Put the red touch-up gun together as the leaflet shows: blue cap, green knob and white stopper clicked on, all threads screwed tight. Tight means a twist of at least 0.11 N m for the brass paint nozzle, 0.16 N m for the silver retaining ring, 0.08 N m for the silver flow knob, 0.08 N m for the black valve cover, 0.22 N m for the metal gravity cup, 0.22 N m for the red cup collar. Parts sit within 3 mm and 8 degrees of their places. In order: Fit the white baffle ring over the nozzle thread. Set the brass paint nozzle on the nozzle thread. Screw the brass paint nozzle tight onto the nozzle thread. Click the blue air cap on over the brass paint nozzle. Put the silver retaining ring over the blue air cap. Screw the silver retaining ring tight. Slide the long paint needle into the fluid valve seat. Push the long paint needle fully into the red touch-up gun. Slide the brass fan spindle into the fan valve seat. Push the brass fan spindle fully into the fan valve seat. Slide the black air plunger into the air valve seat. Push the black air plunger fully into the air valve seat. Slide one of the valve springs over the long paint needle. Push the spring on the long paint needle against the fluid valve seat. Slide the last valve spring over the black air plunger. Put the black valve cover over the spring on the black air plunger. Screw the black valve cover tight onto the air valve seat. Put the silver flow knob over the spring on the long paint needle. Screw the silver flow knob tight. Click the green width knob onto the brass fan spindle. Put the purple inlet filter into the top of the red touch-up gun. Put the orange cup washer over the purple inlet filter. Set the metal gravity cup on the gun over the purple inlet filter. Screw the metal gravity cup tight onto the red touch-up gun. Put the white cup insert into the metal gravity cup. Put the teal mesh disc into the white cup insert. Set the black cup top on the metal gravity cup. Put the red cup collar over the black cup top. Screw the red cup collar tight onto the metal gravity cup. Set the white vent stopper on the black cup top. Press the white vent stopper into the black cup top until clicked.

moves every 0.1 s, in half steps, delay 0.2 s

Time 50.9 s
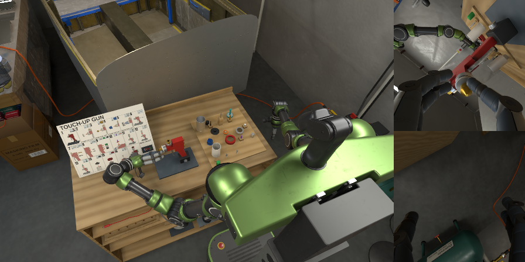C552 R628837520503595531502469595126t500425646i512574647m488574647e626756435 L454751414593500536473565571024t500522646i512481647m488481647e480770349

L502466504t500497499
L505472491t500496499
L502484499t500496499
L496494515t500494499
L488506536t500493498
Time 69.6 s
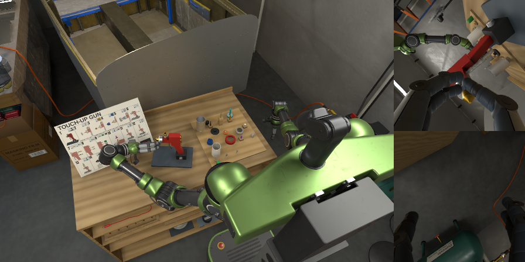C552 R628837520504595531502469595126t500425646i512574647m488574647e626757435 L449751427599501515488565575000t500504640i512499641m488499642e469758362

Lt500510505i500490505m500491505
Lt500509505m500490505
hold
L502498499505500502500t500506503
L502498499524500505500t500505502
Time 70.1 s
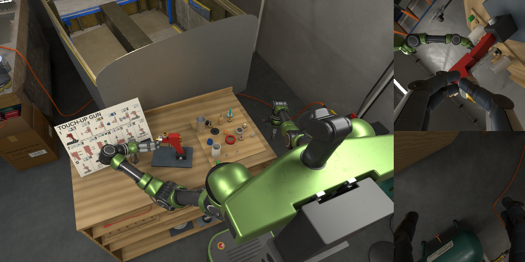C552 R628837520503595531502469595126t500425646i512574647m488574647e626756435 L449751426599500515488564576001t500508644i512490646m488491646e469758361

L503498501544500506500t500505502i500500501m500500499
L503498501559500509500t500505502m500501500
L503496503566500510500i500501500
L503496503566500510500t500506502
L503494503566498510500t500506503
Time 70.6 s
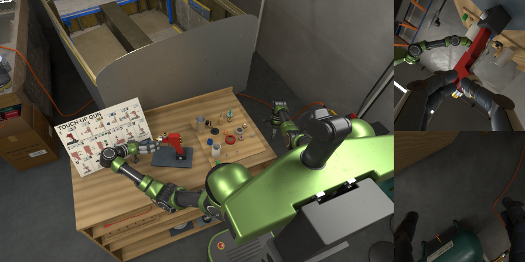C552 R627837519504595531502469595126t500425646i512574647m488574647e626756435 L449751426599500515486540591003t500509645i512489647m488490647e470760360

L505494502566498510500t500507503
L505494502561498508500
L505498502542500505500t500508503
hold
hold
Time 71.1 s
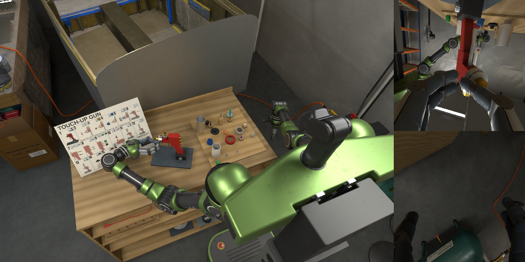C552 R628837519504595531502469595126t500425646i512574647m488574647e626756435 L449751426599500515485497599002t500510645i512490647m488490647e471761358

Lt500508503
L507496501
Lt500509503
Lt500509502
hold
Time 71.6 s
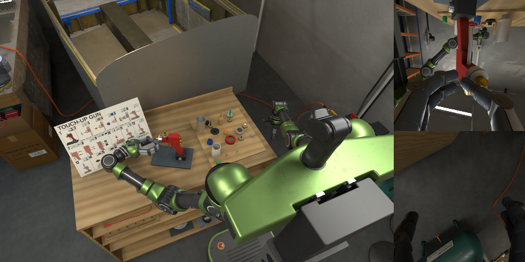C552 R627837520504595531502469595126t500425646i512574647m488574647e626756435 L448751427599500515485494599003t500510646i512490647m488490647e471761358

hold
hold
hold
hold
hold
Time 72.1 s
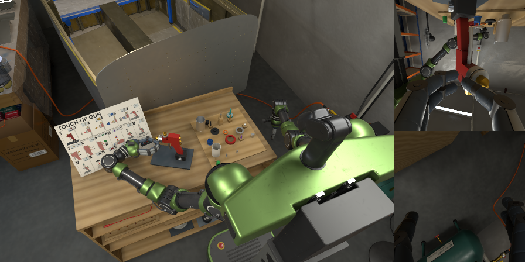C552 R627837519504595531502469595126t500425646i512574647m488574647e626756435 L448751426599500515485494599005t500512645i512490647m488490647e471761358

hold
hold
hold
hold
Lt500506502
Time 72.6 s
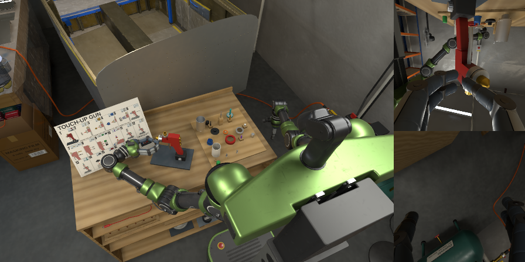C552 R627837520504595531502469595126t500425646i512574647m488574647e626756435 L448751427599500515485494599006t500513646i512490647m488490647e471761358

hold
Lt500505502
hold
hold
Lt500504502
